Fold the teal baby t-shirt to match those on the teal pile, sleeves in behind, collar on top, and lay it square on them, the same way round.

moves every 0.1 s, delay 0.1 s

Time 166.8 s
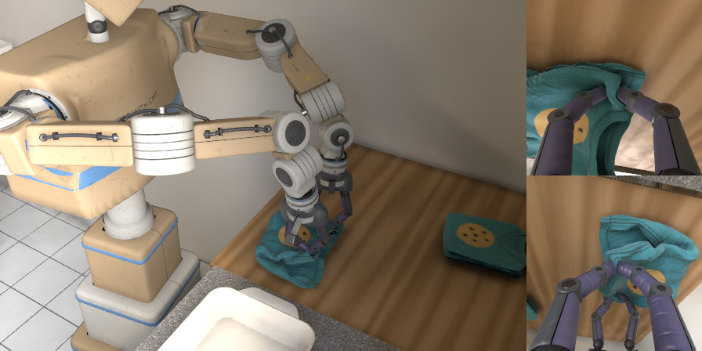C535 R522684447515597518409507540000t500495647i500510648e459603418 L536699481499599487599499488008t500509646i500485646e506611533

Lt500495500i500499500
Lt500495500
Lt500495500
Lt500497498i500505498
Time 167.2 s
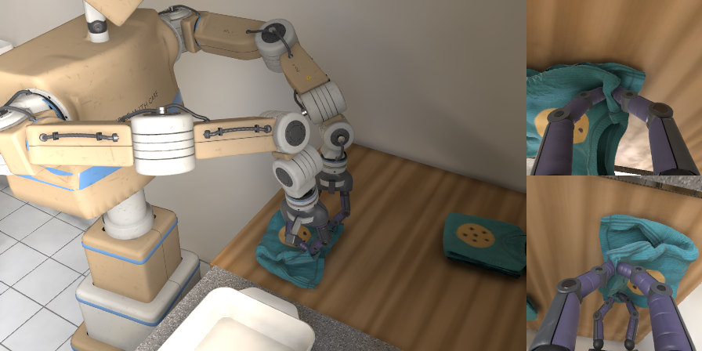C535 R522684447515597518409507540000t500495647i500510648e459603418 L536699481499599487599499488003t500503646i500484646e506611533

Lt500485491i500525489
Lt500474482i500540475
Lt500469477i500545468
hold
Lt500470478
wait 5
L499499501
hold
hold
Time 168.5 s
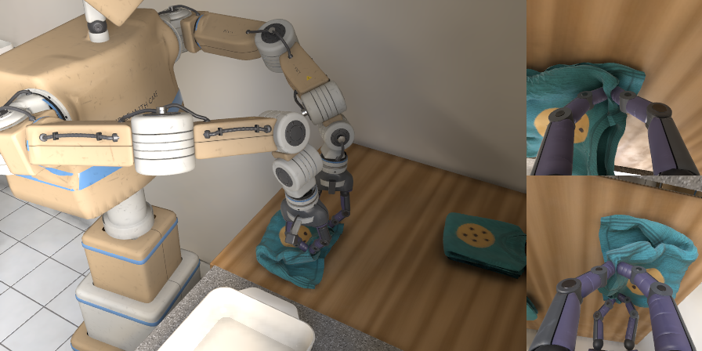C535 R522684447515597518409507540000t500495647i500510648e459603418 L536699481499599487599499488000t500503645i500486645e505611533

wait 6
L496489503500503499500
L495480504500506498500
L494475504500507497500
L494476504499507497500
